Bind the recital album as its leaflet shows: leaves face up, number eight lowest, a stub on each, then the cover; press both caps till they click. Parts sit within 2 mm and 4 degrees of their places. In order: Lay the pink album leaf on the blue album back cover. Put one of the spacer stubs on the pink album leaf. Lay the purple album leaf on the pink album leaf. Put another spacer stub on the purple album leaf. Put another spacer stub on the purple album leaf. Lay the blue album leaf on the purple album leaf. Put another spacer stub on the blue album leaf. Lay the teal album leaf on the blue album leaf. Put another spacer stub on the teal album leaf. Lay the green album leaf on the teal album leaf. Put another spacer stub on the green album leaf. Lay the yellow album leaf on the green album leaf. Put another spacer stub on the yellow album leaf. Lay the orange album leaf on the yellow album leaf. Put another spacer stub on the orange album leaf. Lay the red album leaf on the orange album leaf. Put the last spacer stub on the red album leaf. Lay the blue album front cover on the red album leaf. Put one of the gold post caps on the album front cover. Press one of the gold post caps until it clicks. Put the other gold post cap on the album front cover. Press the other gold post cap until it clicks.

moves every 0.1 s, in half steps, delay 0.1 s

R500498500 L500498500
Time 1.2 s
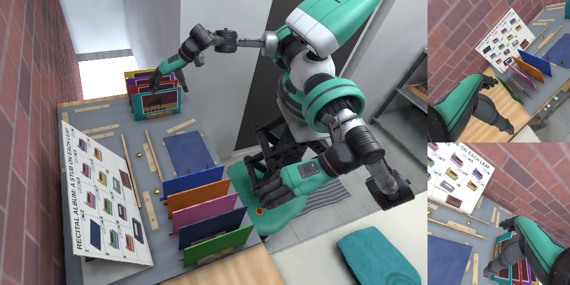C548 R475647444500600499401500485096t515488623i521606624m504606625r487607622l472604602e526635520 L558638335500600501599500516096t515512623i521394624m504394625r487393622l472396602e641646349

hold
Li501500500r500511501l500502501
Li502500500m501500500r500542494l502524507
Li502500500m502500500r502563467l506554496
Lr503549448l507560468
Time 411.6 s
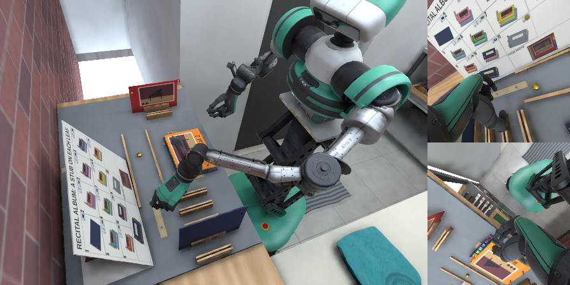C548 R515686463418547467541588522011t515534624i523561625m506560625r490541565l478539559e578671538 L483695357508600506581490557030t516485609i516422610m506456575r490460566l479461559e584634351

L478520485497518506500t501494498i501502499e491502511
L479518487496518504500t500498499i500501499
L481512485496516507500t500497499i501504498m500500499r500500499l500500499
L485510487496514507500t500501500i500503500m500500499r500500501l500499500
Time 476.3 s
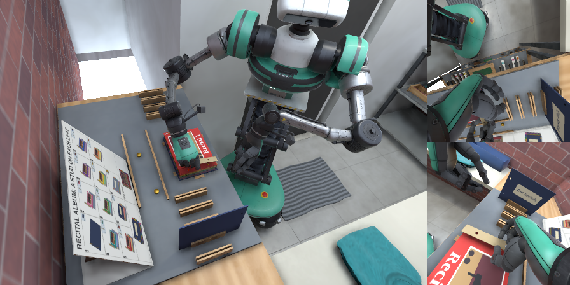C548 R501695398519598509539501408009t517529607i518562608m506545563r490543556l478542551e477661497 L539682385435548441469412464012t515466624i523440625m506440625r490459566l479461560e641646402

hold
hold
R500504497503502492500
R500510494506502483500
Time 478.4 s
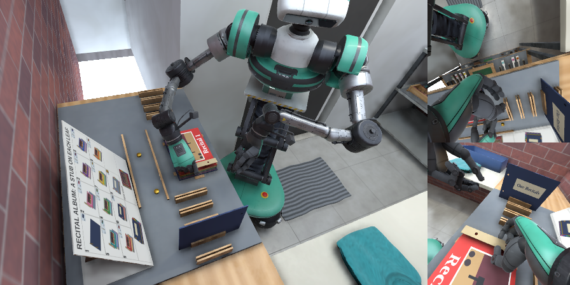C548 R501701397533593514538501407009t517529607i518562608m506545565r490543557l479541553e480663495 L539682386435548441469412464012t515466624i523440625m506440625r490459566l479461560e641646402

R500506500
hold
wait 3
R500500500500502500500
R503502500499502501500t501502499r500499500
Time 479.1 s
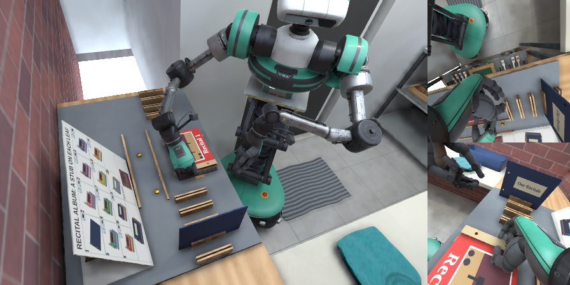C548 R501702397533593514537501407009t517529607i518562608m506545565r490543557l479541553e480664495 L539682386435548441469412464012t515466624i523440625m506440625r490459566l479461560e641646402

R501502501
hold
hold
Ri500497499
Rt500501500i500499500
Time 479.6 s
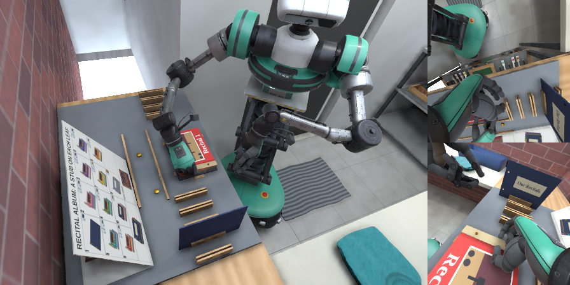C548 R501703397532594513537501407009t517529607i518562608m506545565r490542558l479541553e480664495 L539682386435548441469412464012t515466624i523440625m506440625r490459566l479461560e641646402

R500498500t500499500i500501500
Rt500498500
Rt500497500i500502500
Rt499494501i499507500m500499504r500499503l500499502
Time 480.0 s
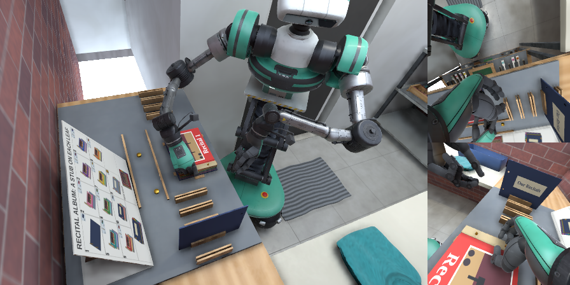C548 R501703397532594514537501407010t517529607i518563608m506545565r490542558l479541553e480664495 L539682386435548441469412464012t515466624i523440625m506440625r490459566l479461560e641646402

Rt500496500m500499506r500499504l500499504
Rt500498499m500500506
R500494500m500500505r500500502l500500503
R500474500r500500502
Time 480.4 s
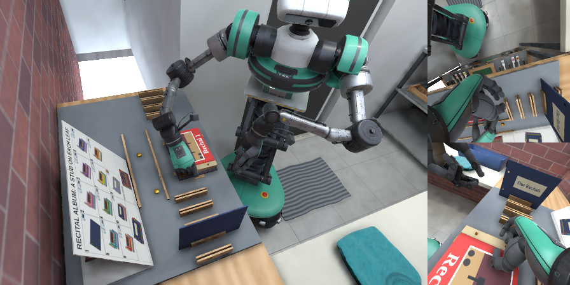C548 R501703397532594513537501407018t517524607i517569608m506544571r490541561l478540556e480664495 L539682386435548441469412464012t515466624i523440625m506440625r490459566l479461560e641646402

R500450500r500500502l500500502
R500432500r500500502
R500424500r500500502
R500430500l501500501
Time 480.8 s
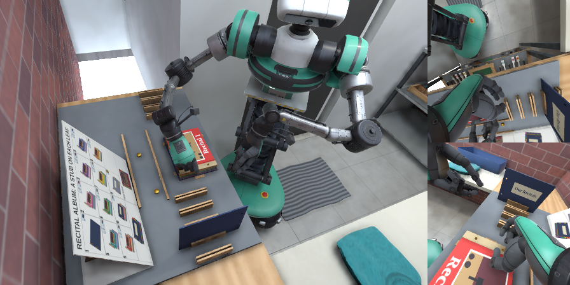C548 R501694397532594513537501407018t517524606i517570608m506544574r490541564l478540558e479662495 L539682386435548441469412464012t515466624i523440625m506440625r490459566l479461560e641646402

R500444500r500499501
R500468500l501499501
Rr500500501
hold
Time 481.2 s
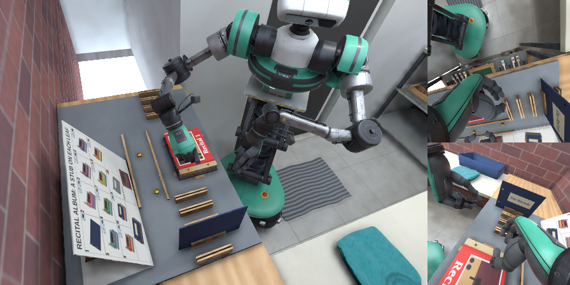C548 R501683397532594513537501407018t517524606i517570608m506544574r490540566l479539559e477659493 L539682386435548441469412464012t515466624i523440625m506440625r490459566l479461560e641646402

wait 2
Rt500500501i500501501m500500501
Rt501495508i500508510m499501512
Rt502482517i501522517m498510532
Rt499471516i503530513m499539546
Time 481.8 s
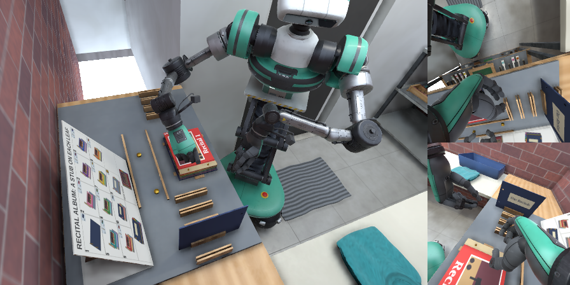C548 R501683397532594513537501407024t518521612i517576616m506543582r490540566l479539560e477659493 L539682386435548441469412464012t515466624i523440625m506440625r490459566l479461560e641646402

Rt500472507i506524504m501559535
Rt498484500i506511499m502543516
Rt498492498i504504499m502524501
Rm500510500
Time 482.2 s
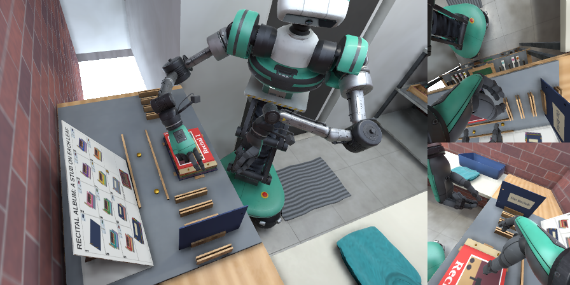C548 R501683397532594513537501407096t517490624i523605624m506599626r490540566l479539560e477659493 L539682386435548441469412464012t515466624i523440625m506440625r490459566l479461560e641646402

Rm500506500
R500490500 L500492500
R500476500e506486500 L500476500e503476503
R500460500e511472500 L500460500e504454504
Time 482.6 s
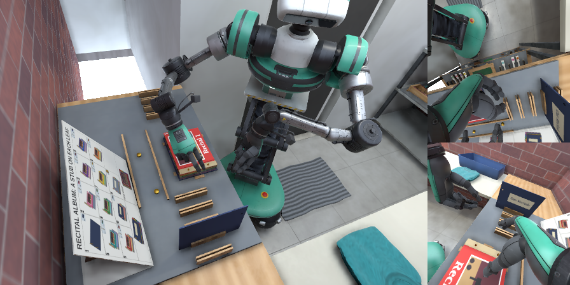C548 R501682397532594513537501407096t515488623i524606624m506606625r490540566l479539560e477659493 L539681386435548441469412464012t515466624i523440625m506440625r490459566l479461560e641646402

R501452501e513464499 L501452501e504448507
R503464503e514470500 L503462503e504458510
R500476500e513480499 L500476500e503470509
R499492499e510496499
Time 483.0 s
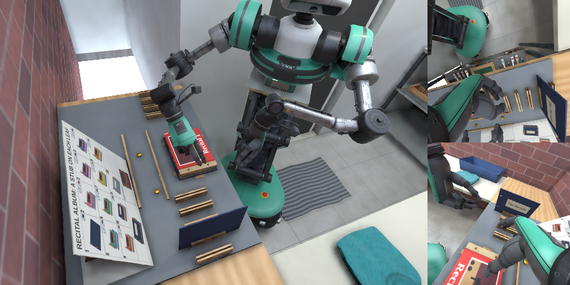C548 R501672397532594513537500407096t515488623i524606624m506606625r490540566l479539560e479652492 L539671386435547441469412464012t515466624i523440625m506440625r490459566l479461560e641636403

hold
hold
hold
R501496501
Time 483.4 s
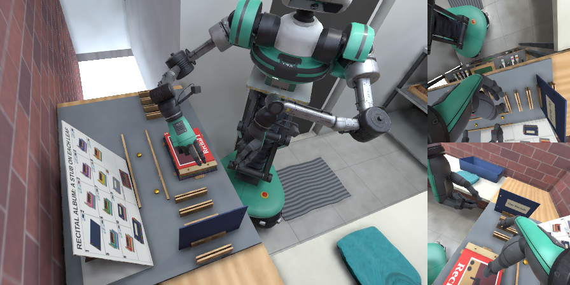C548 R501673397532594514537501407096t515488623i524606624m506606625r490540566l479539560e480651492 L539672385435548441469412464012t515466624i523440625m506440625r490459566l479461560e641634403

hold
B501503493
B502507483
B503511472
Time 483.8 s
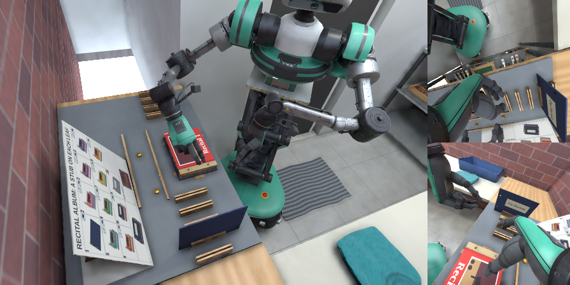C548 R500673398533594513535501406096t515488623i524606624m506606625r490540566l479539560e480651493 L537672386434548442468412464012t515466624i523440625m506440625r490459566l479461560e641634402

B505515462
B506519453
B507522445
L501498499 B508525437
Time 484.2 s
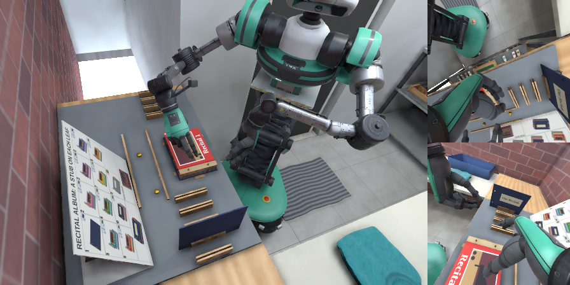C548 R495673406534594509523501403096t515488623i524606624m506606625r490540566l479539560e486651501 L530672389428548450464412468012t515466624i523440625m506440625r490459566l479461560e636634394

B509527430
B510529426
B511530423
B511531422
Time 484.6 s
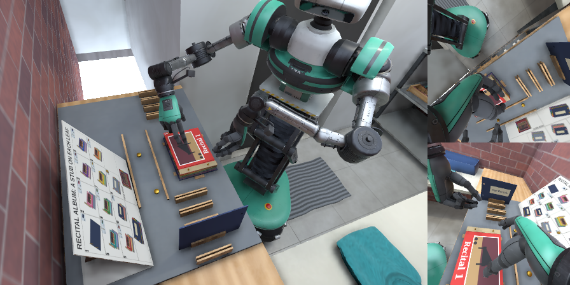C548 R488673421535594501502501400096t515488623i524606624m506606625r490540566l479539560e499651515 L519672396419548467458412477012t515466624i523440625m506440625r490459566l479461560e623634379

B511531422
B511530423
B510529425
B509528430
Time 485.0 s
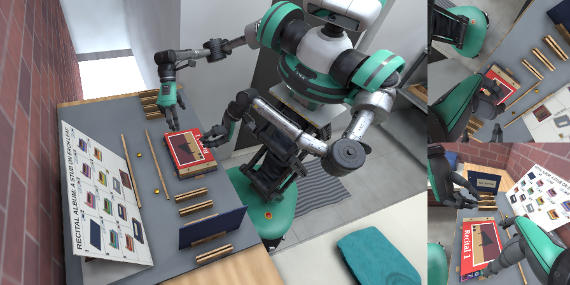C548 R484673438534594493479501402096t515487623i524606624m506606625r490540566l479539560e517651527 L508672407413548487454412487012t515466624i523440625m506440625r490459566l479461560e605634366

B508525437
B507522444
B506519452
B505516461
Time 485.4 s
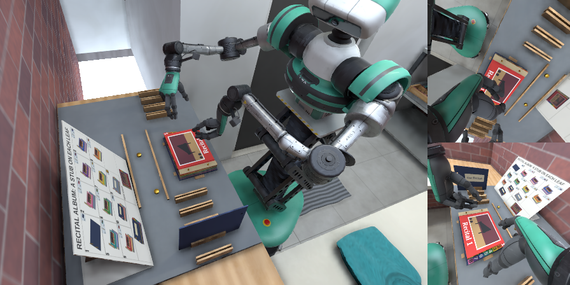C548 R483673452532594487461501408096t515487623i524606624m506606625r490540566l479539560e533651534 L502672417412548503452412496012t515466624i523440625m506440625r490459566l479461560e589634358

B504511471
B502507482
hold
hold
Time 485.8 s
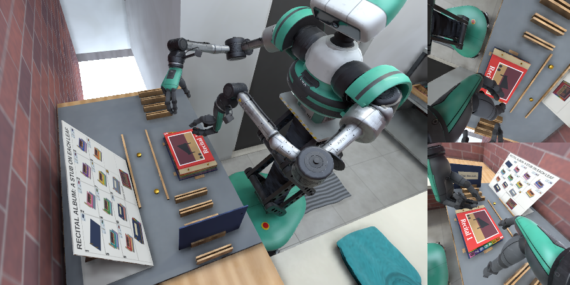C548 R484673457531594485454501411096t515487623i524606624m506606625r490540566l479539560e541651536 L500672421413548510452412500012t515466624i523440625m506440625r490459566l479461560e581634356

hold
hold
hold
R499490499494494500500t500503501i500494501m500497500 L510502493507486502500t500504501i501496500m500496501
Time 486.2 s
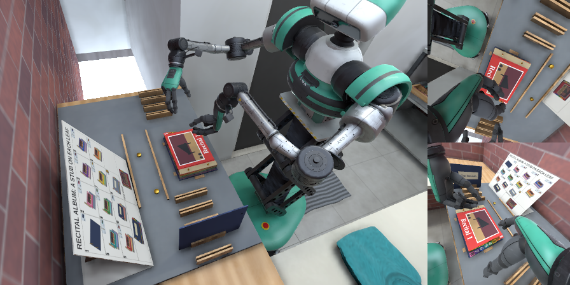C548 R484673458531594484454501411096t515487623i524606624m506606625r490540566l479539560e542651536 L500672422413548510452412500012t515466624i523440625m506440625r490459566l479461560e581634356

R499482499487486501500t500508502i500488502m500492500 L523506486514472506500
R499476496484478510500t500511501i500486501m500488500 L533510480524458510500m500497500
R499474493485472519500t500512501i500488500m500488500 L537510475531448515500i500499500
R503478489492472530500t499510500i500490500m500488500 L539510474534446518500
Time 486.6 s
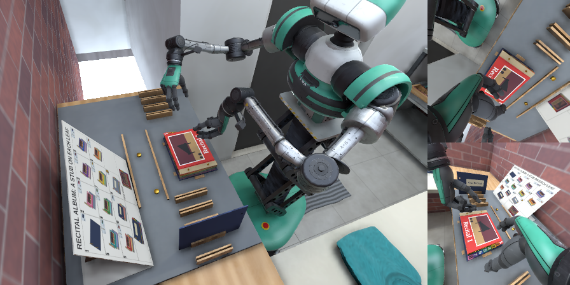C548 R483669457529594480466491406081t516498625i524592626m506596625r490540566l479539560e541651535 L505674418410543494460411477019t515470625i524436625m506436625r490459566l479461560e585638353

R507484487499476537500t499510500i500489500m500488500 L539510474536448521500
R509490489503478541500t500510500i500489500m500488500 L537506475538450525500
R510492487505480543500t500509500i500489500m500488500 L534504478539452529500
R510494487508482543500t500509500i500488500m500488500 L532502478540456533500
